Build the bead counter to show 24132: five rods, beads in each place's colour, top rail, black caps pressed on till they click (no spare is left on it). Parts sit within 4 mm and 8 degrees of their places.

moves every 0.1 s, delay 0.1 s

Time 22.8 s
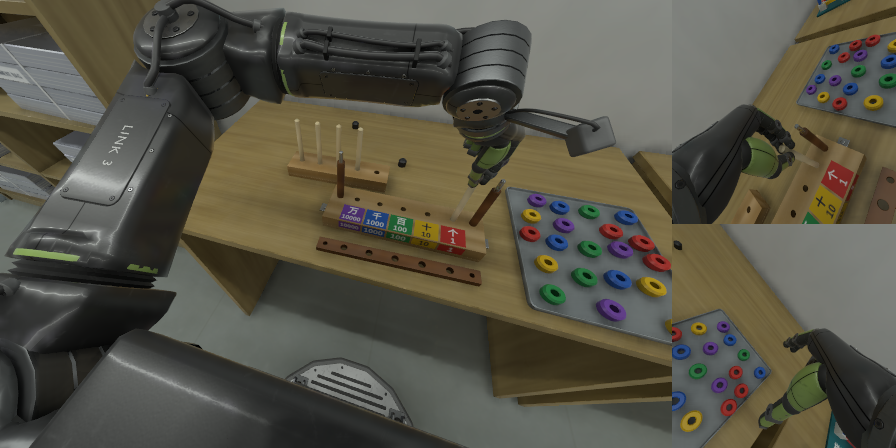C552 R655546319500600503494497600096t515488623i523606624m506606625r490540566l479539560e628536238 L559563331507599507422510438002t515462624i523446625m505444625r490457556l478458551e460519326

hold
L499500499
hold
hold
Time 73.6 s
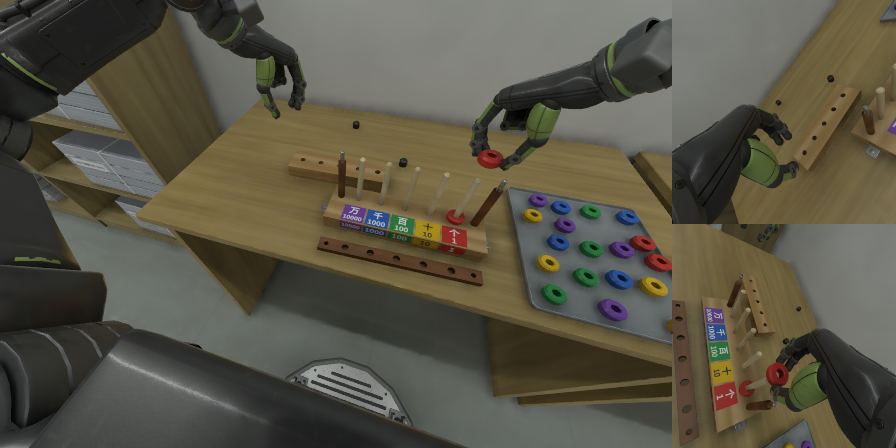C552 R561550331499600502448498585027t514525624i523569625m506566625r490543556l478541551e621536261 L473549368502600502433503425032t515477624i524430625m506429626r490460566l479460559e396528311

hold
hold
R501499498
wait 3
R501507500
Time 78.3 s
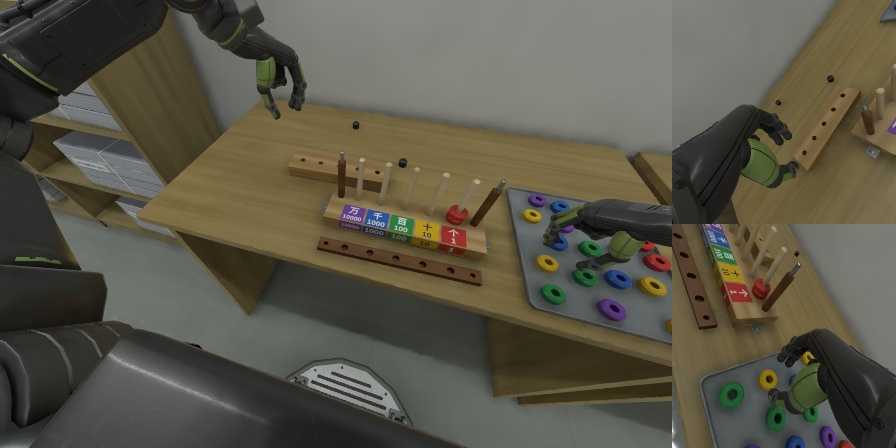C552 R601583307499600502460498592041t515519624i523574625m506575626r490540566l478540559e631548214 L473550369502600502433503425032t515477624i524430625m506429626r490460566l479460559e396528311

hold
hold
R499498500
hold
R499498500
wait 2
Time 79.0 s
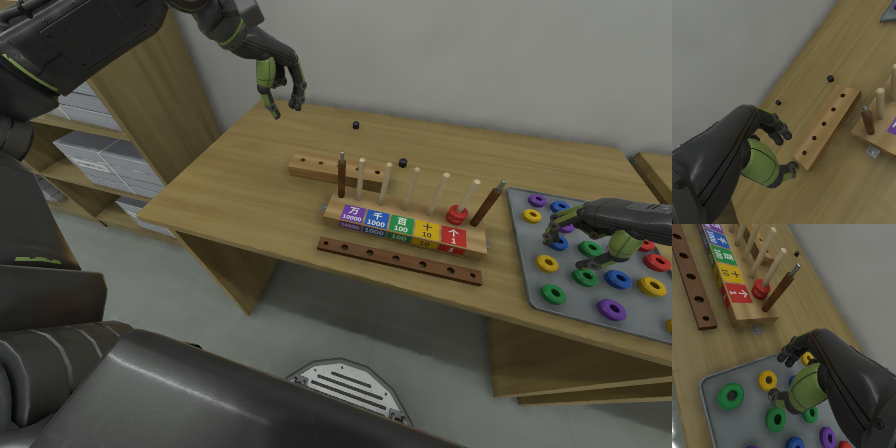C552 R600583308499600502460498592041t515519624i523574625m506575626r490540566l478540559e631548214 L474550369502600502433503425032t515477624i524430625m506429626r490460566l479460559e396528311

hold
R500507500
R501515500
R502520500
R501521499
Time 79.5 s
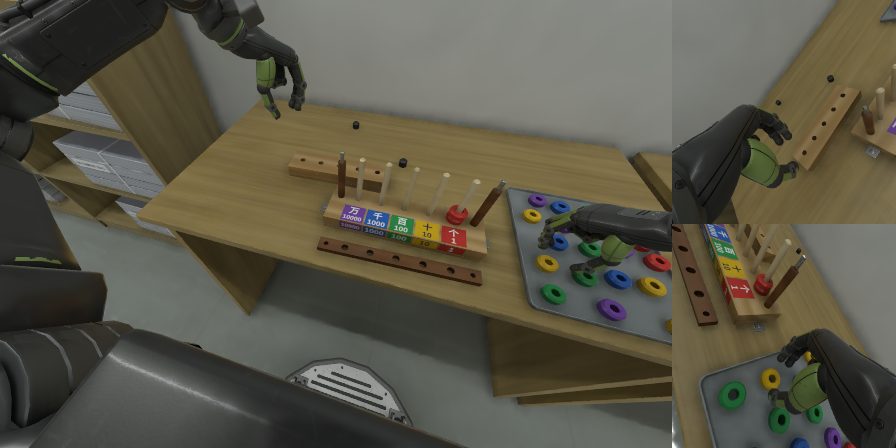C552 R601587308499600502460498592041t515519624i523574625m506575626r490540566l478540559e631548214 L474550369502600502433503425032t515477624i524430625m506429626r490460566l479460559e396528311

R500518499500500501500
R499512499t500505500i500495500m500494500
R499505499
Rt500505500i500495500m500494500
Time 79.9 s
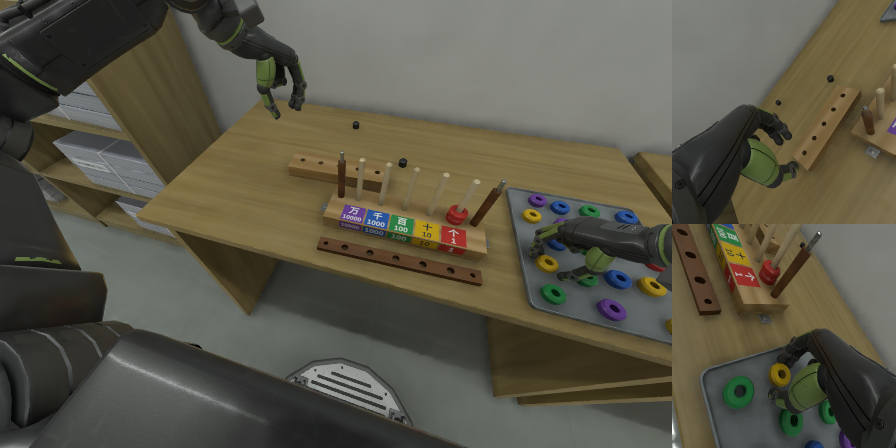C552 R601595308498600502460498592036t515521624i523572626m506571626r490540566l478540559e631549213 L473550369502600502433503425032t515477624i524430625m506429626r490460566l479460559e396528311

Rt500504500i500495500m500494500
Rt500499500i500495500m500499500
Rt500503500i500499500m500498499
R500499500t501510498i500498499m500496498r500501498l501500498
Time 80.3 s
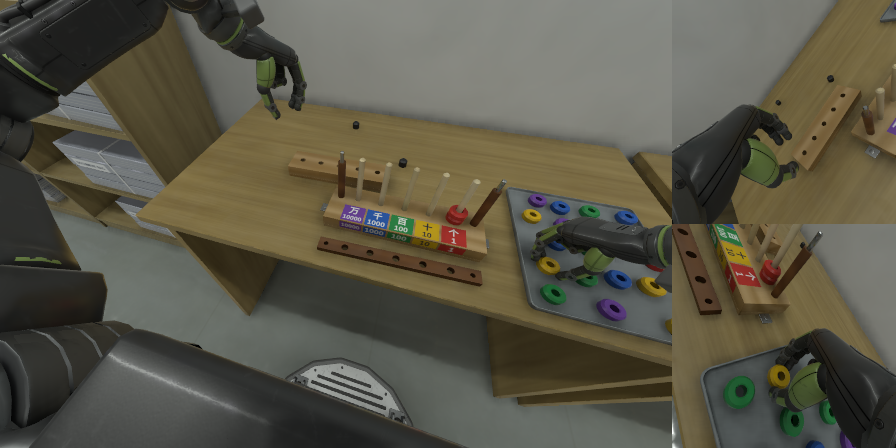C552 R601594308499600502460497592031t515521625i524567626m506568626r490540566l478540559e631549213 L473550369502600502433503425032t515477624i524430625m506429626r490460566l479460559e396528311

R500497500t501515497i500496499m500495498r500500497
R500488500i499495498m500495498r500500497l501500497
R499477500t501513497i499493498m500493498r500500497
R496465502t501513497i499492498r500500497l500500498
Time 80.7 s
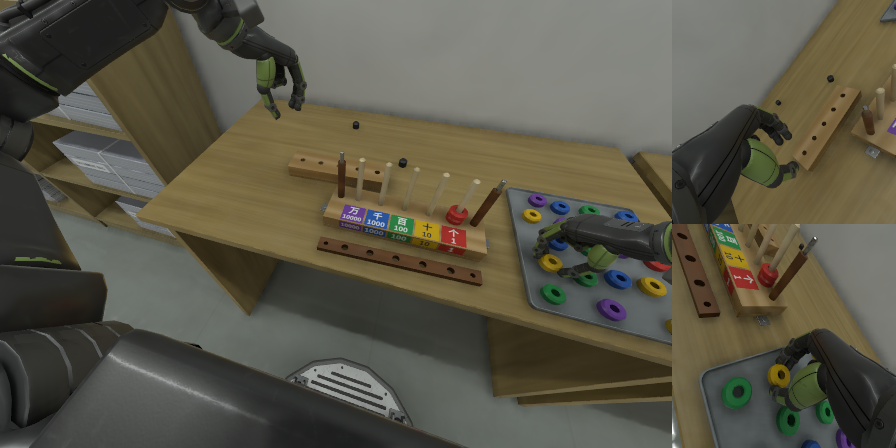C552 R601591308498600502460497592029t515524624i524568625m506568625r490540563l479540557e631549213 L473550369502600502433503425032t515477624i524430625m506429626r490460566l479460559e396528311

R492457504t501514497m500492498r500500497l500500498e501493512 Le500501500
R486455507r500500497l500500498
R479456510r500501497l500501498
R475459513t501515496l500501498
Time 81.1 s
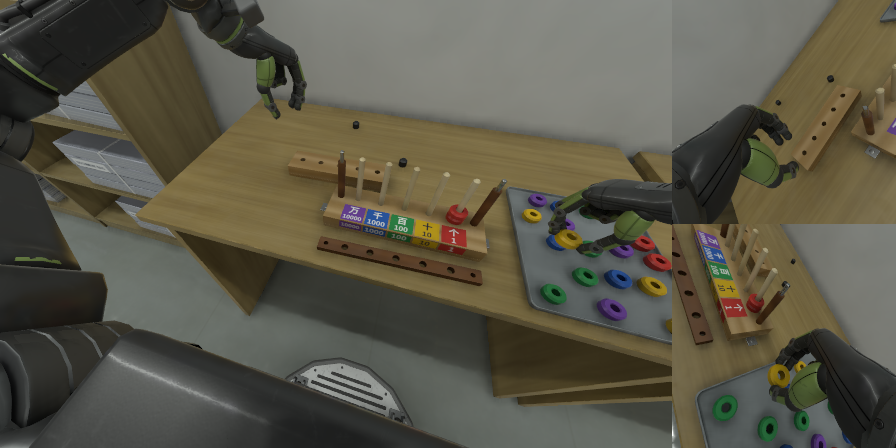C552 R597573310498600502460497592028t515524624i524567625m506567626r490540559l479540554e632547218 L473549369502600502433503425032t515477624i524430625m506429626r490460566l479460559e396528311

R473461514r500501498l500501498
R469465516
R465471518
R461477519m500492497r499501499l500501499e490486540
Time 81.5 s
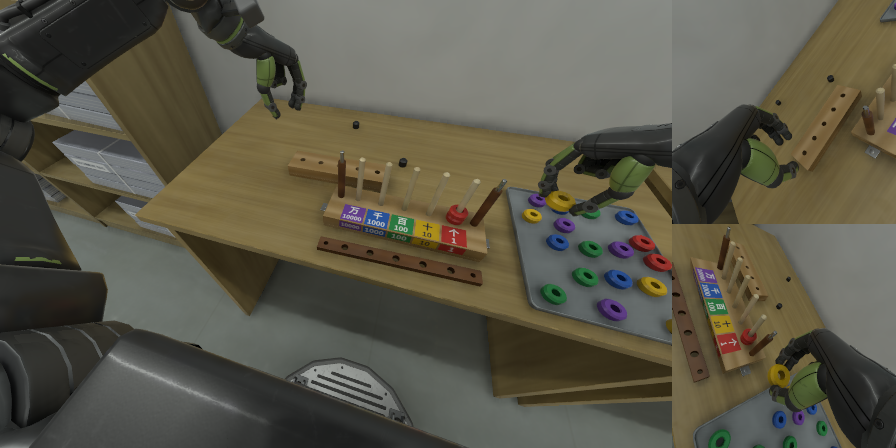C552 R584557317499600502460498592028t515524624i524568625m506567626r490541557l478541552e630543234 L474549369502600502433503425032t515477624i524430625m506429626r490460566l479460559e396528311

R459483520
R457488521501500500500
R457492521r500502499
R458496520
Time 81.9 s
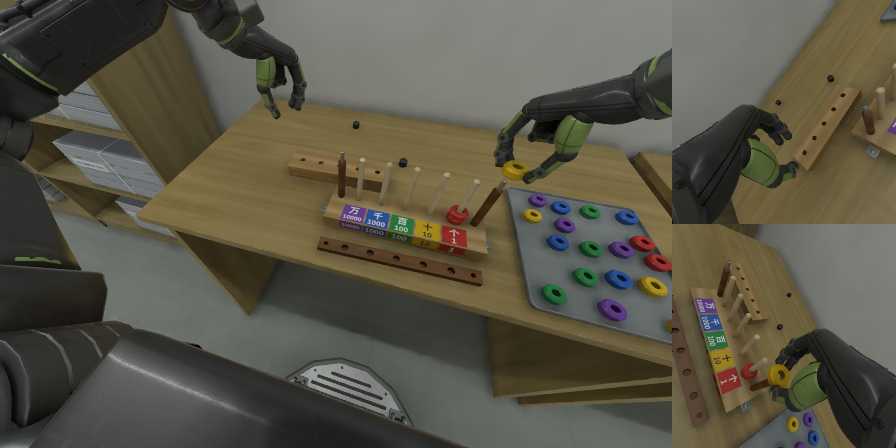C552 R566551326499600502460498592028t515524624i524568625m506567626r490542556l478542551e625537253 L474550368502600502433503425032t515477624i524430625m506429626r490460566l479460559e396528311

R461499519
R469499515e483492524
R479499509
R490499504
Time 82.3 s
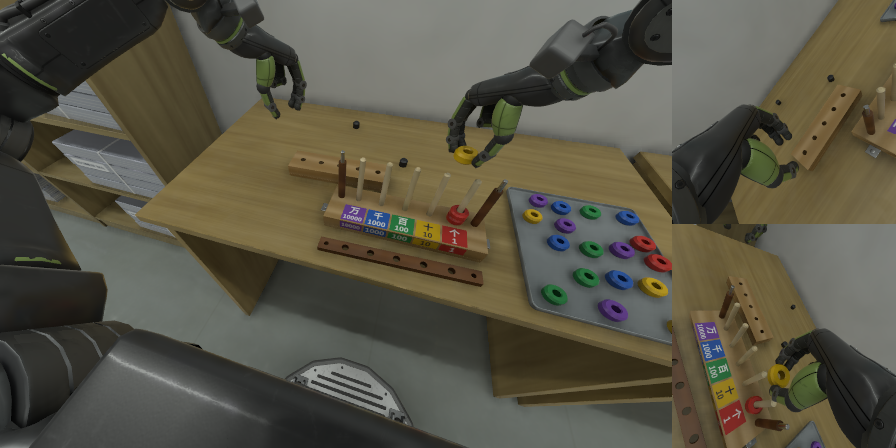C552 R551550334499600502460498592028t515524624i524568625m506567626r490543556l478542551e616534267 L474550368502600502433503425032t515477624i524430625m506429626r490460566l479460559e397528311

hold
hold
R501499498
hold
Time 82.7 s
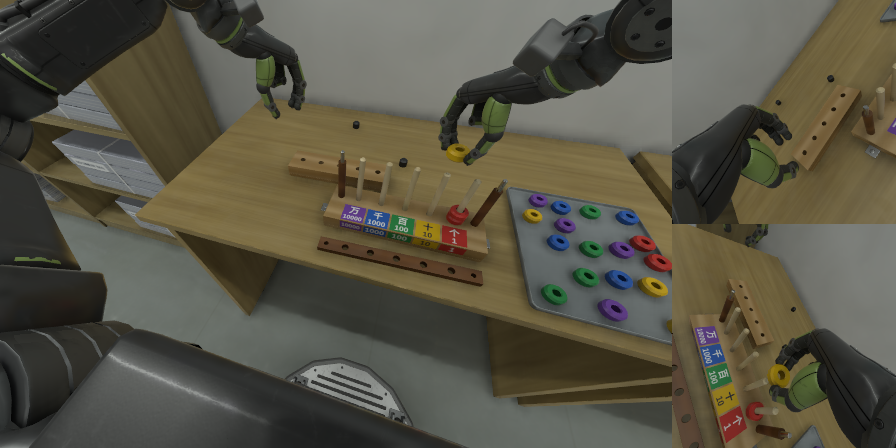C552 R549550335499600502460497592028t515524624i524568625m506567626r490543556l478542551e614533269 L473549368502600502433503425032t515477624i524430625m506429626r490460566l479460559e396528311

hold
R501499498
hold
hold
R501499499
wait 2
R500507499500500499500
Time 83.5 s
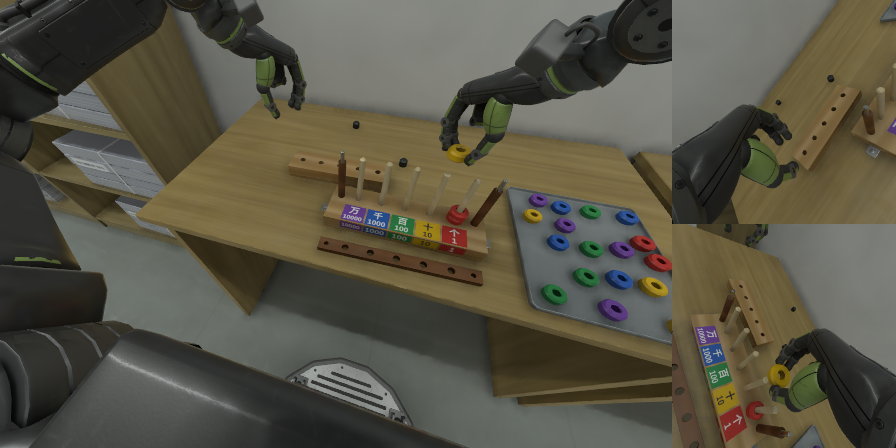C552 R549550335499600502460497592028t515524624i524568625m506567626r490543556l478542551e615533268 L473549368502600502433503425032t515477624i524430625m506429626r490460566l479460559e397528311

R500515500
R500518501
R500519500499500499500
R500519499
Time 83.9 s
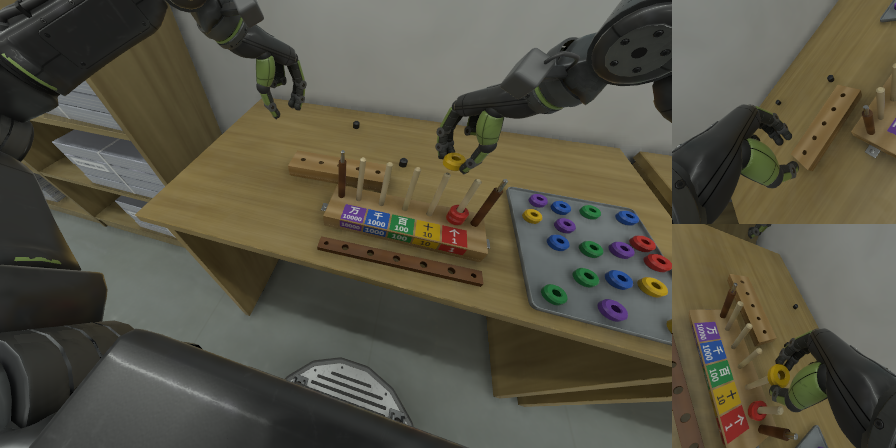C552 R550556335500600502460498592028t515524624i524568625m506567626r490543556l478542551e615536269 L473549368502600502433503425032t515477624i524430625m506429626r490460566l479460559e397528311

R500520499
R500526498
R500531498
R500533499
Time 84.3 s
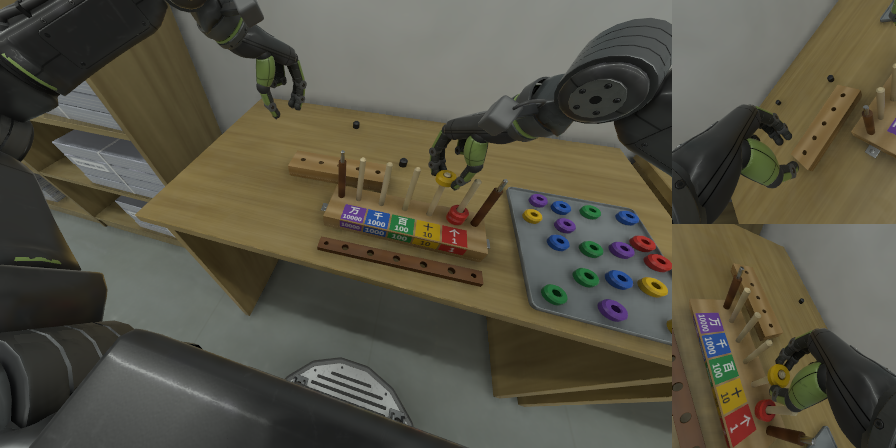C552 R549566335501600501460499592028t515524624i524568625m506567626r490543556l478542551e616541268 L474549368502600502433503425032t515477624i524430625m506429626r490460566l479460559e397528311

R500532499e505513495
R500528498e503511495 Le500500500
R500520498t501511498i499494499m500494498
R501511499t500504499i500498499m500498499
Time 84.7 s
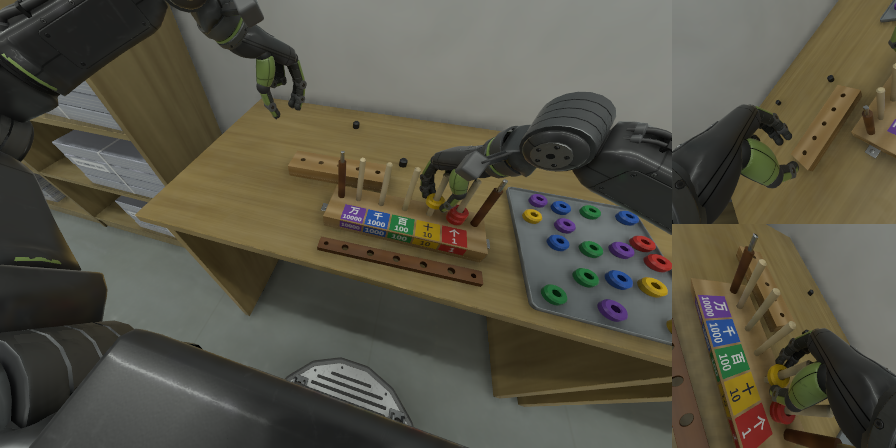C552 R549580335501600501460499592028t515524624i524568625m506567626r490543556l478542551e618547266 L473549368502600502433503425032t515477624i524430625m506429626r490460566l479460559e396528311

R501503499t500499500i500501500m500501500
Rt500497500i500503500m500503500
R500499499t500495500i500505500m500505500
Rt500495500i500506500m500508500r500498504l501498503
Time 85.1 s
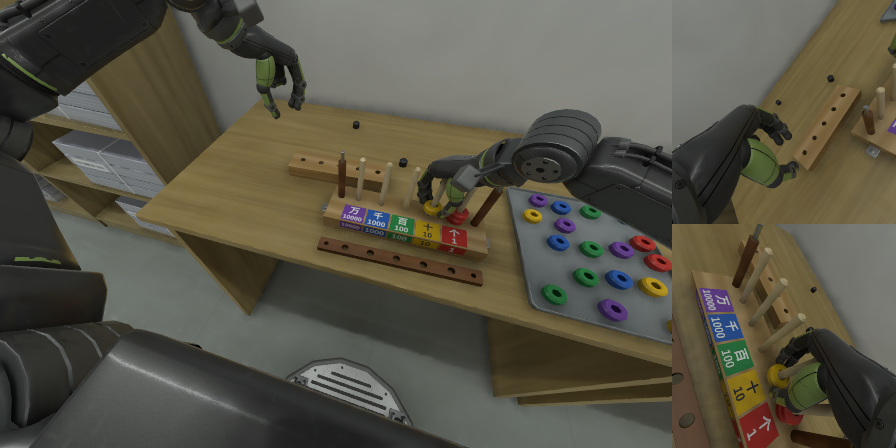C552 R549583335501600501460499592032t515522624i524569625m506569626r490543556l478542551e618549266 L473549368502600502433503425032t515477624i524430625m506429626r490460566l479460559e396528311

Rt500498500m500505500l500499503
Rr500498507l500498505
R500497499r500500504
R500487499r500500504
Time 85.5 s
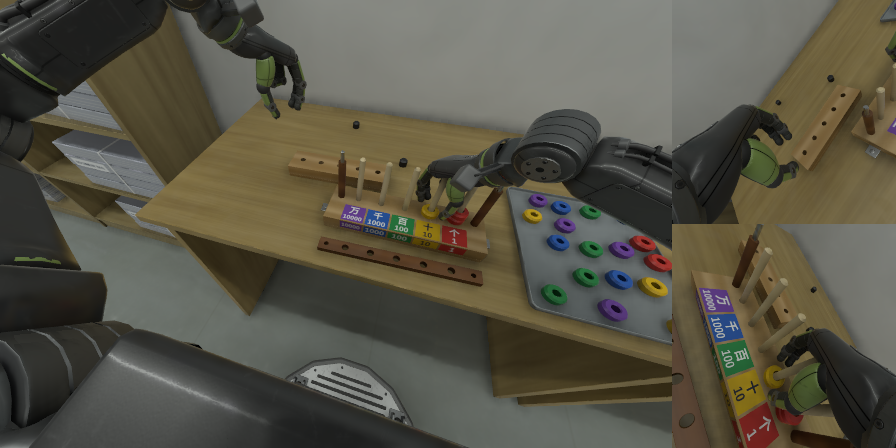C552 R549583335501600501460499592042t515518624i524575625m506575626r490541560l478540555e618549266 L473549368502600502433503425032t515477624i524430625m506429626r490460566l479460559e396528311

R500475499l501500502
R501462499r500500502
R501452500l501500502
R501448500r500499501
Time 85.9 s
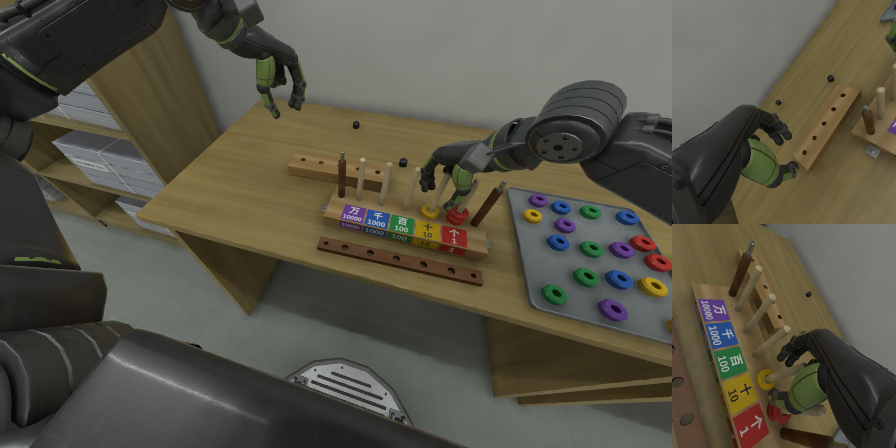C552 R549574335501600501460499592042t515518624i524575625m506575626r490541564l479539558e617544267 L473549368502600502433503425032t515477624i524430625m506429626r490460566l479460559e396528311

R504449500r500499501l500500501
R518460500e502482494
R535474501500501500500e509490485
R546491501501502501500e515501478
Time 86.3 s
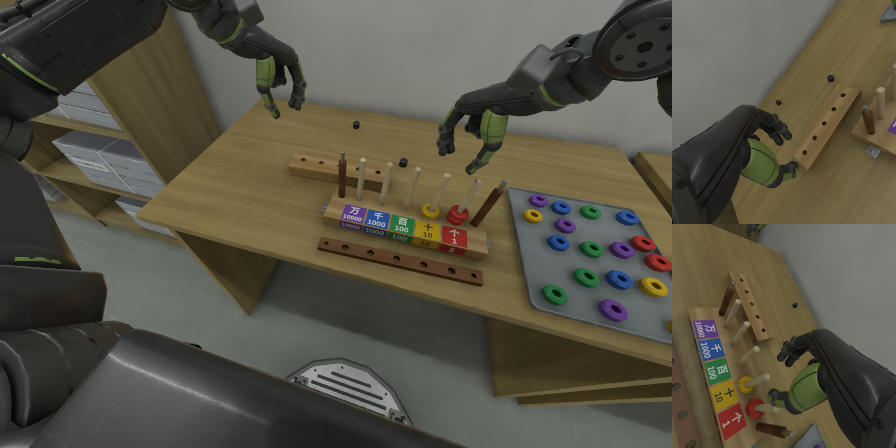C552 R553553336501600501460499592042t515518624i524575625m506575626r490540566l479539559e616535268 L474550368502600502433503425032t515477624i524430625m506429626r490460566l479460559e397528311

R550506501501502501500e516510477
R549518501500502500500
R546525501500502500500
R543528501500502500500
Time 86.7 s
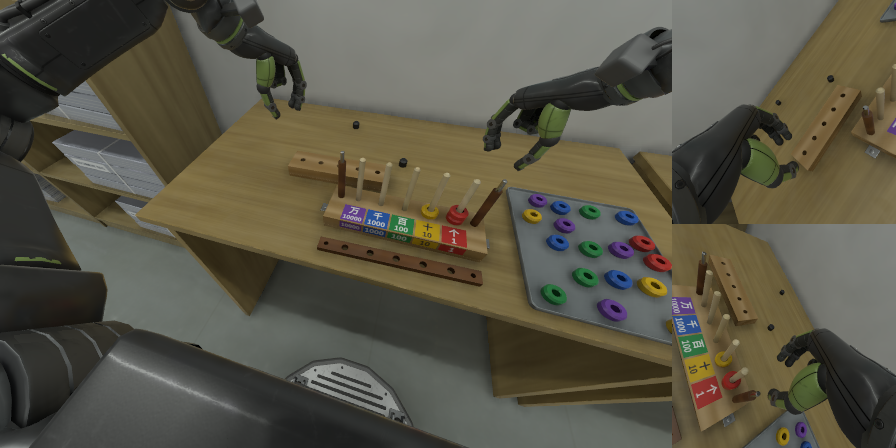C552 R573554337500600502463498593042t515518624i524575625m506575626r490540566l478539559e622538258 L473550368502600502433503425032t515477624i524430625m506429626r490460566l479460559e396528311

R542530501500503500500
R541532500
R540533500501502500500
R538532501501502500500
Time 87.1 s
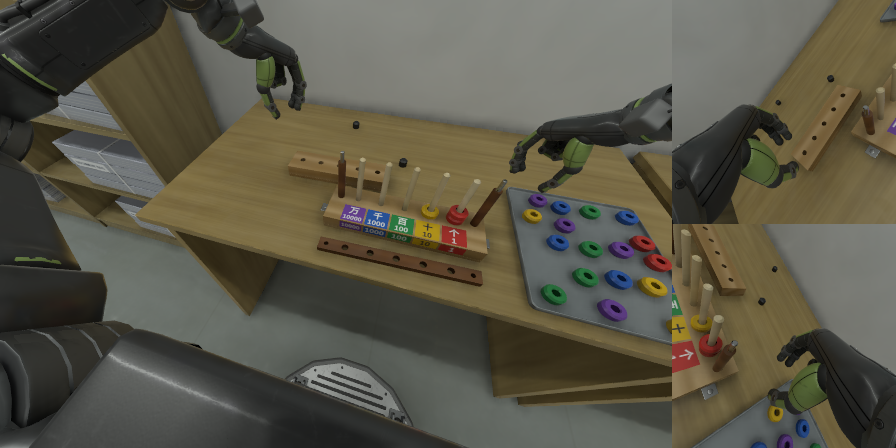C552 R592568337499600502466498594042t515518624i524575625m506575626r490540566l478539559e627546248 L473550368502600502433503425032t515477624i524430625m506429626r490460566l479460559e396528311

R536529501500502500500
R528523500
R519516499
R510508499
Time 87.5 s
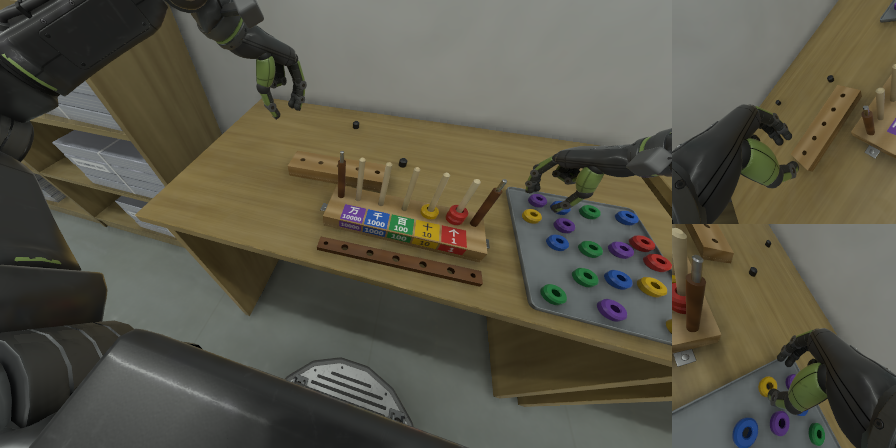C552 R607581338499600502468497595042t515518624i524575625m506575626r490540566l478539559e628551243 L473549368502600502433503425032t515477624i524430625m506429626r490460566l479460559e396528311

Re501496498
hold
hold
hold
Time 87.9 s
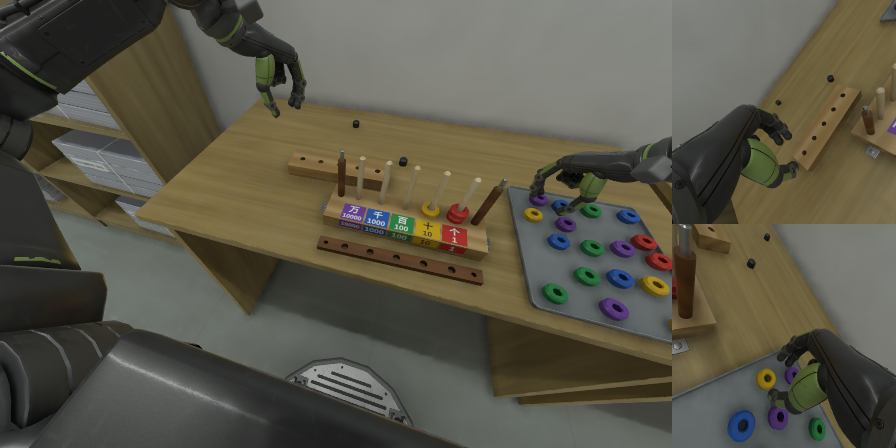C552 R610582338499600503468497595042t515518624i524575625m506575626r490540566l478539559e629550242 L473549368502600502433503425032t515477624i524430625m506429626r490460566l479460559e396528311

hold
hold
R499499500
R498499500
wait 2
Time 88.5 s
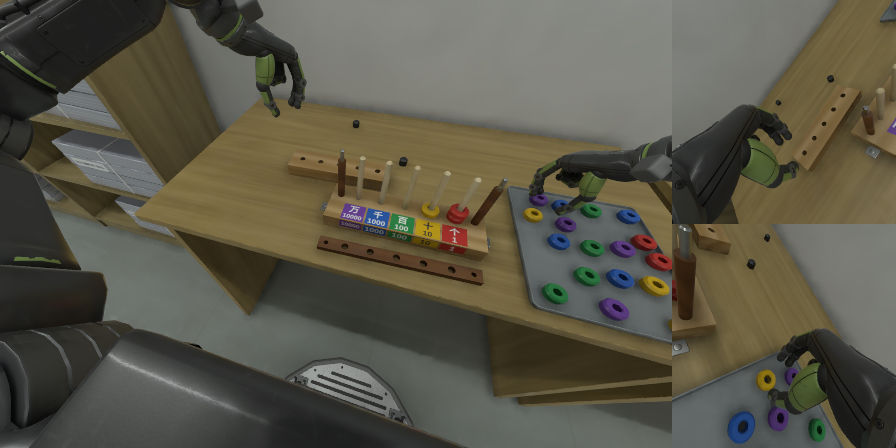C552 R610582338499600502468497595042t515518624i524575625m506575626r490540566l478539559e629550242 L473549368502600502433503425032t515477624i524430625m506429626r490460566l479460559e396528311

hold
R499506499500503500500
R499514500500506500500
R499519500500506500500
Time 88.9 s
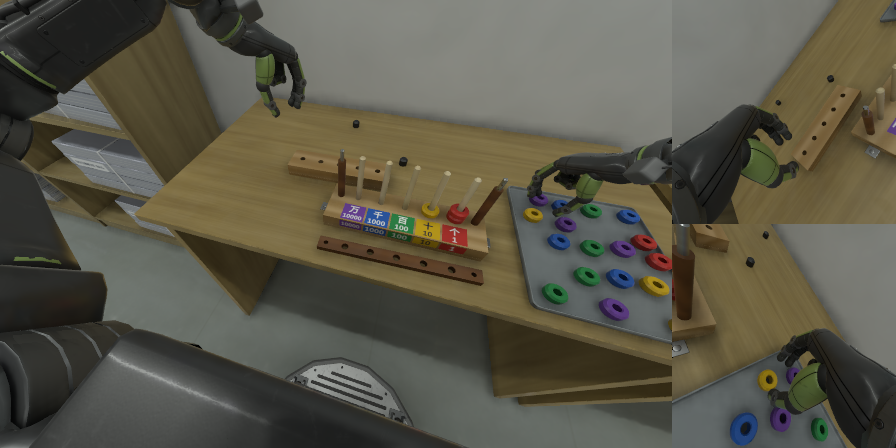C552 R609584338499600502471498596042t515518624i524575625m506575626r490540566l478539559e629550242 L473549368502600502433503425032t515477624i524430625m506429626r490460566l479460559e396528311

R499520499501505500500
R500517498
R500511499t500505500i500495500m500494499
hold
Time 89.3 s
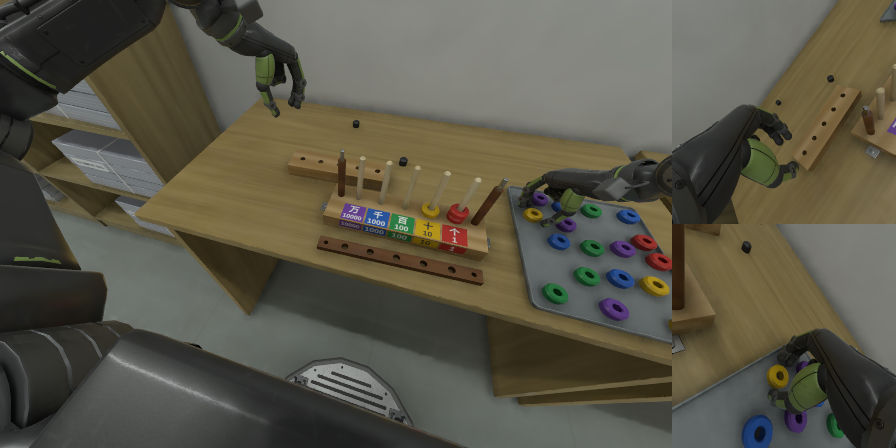C552 R609592339499600503477497597042t515519624i524575625m506575626r490540566l478539559e629553241 L473549368502600502433503425032t515477624i524430625m506429626r490460566l479460559e396528311

Rt500505500i500495500m500494500
Rt500504500i500495500m500495500
Rt500499500i500495500m500501500
Ri500495500m500501500
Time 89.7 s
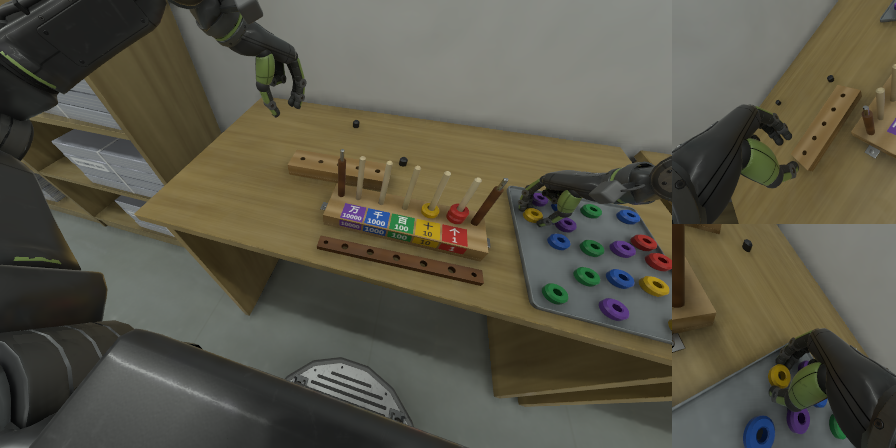C552 R609593339499600503477497597031t515523625i524568625m506569626r490540566l478539559e629553241 L473549368502600502433503425032t515477624i524430625m506429626r490460566l479460559e396528311

R500499499t500503499i499499499m500498499
Rt501510498i499498499m500494499r500500499l501500499
Rt501511498r500500497l501500497
R500492499t501508499m500496499
